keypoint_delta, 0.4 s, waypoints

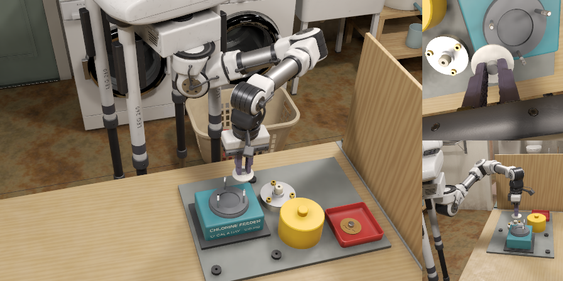R 80 931 986, -1 100 0, -97 -1 -25, 14. Base. Camera 1110, 0 65 76, 100 0 0

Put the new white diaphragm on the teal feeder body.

R464508467487500495514500502 B500500500
